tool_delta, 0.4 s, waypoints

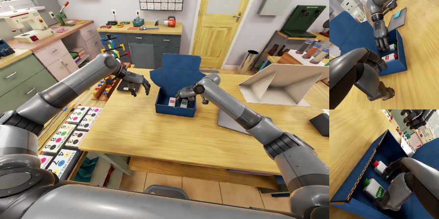R 127 509 485, 9 97 22, -96 2 28, 53, tips 17 12 124, 27 82 124, 6 81 125, -16 81 121. L -135 420 469, 8 100 1, -97 8 -23, 51, tips 17 -13 124, 27 -81 125, 6 -81 124, -16 -81 121. Base. Head 7 50. Camera 563, 0 77 64, 100 0 0

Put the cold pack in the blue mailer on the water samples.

R493499475499500499501t500500500i500500500m500501500r500501500 L499500500500500500501t500500500i500501500m500500500r500500500 B500500500
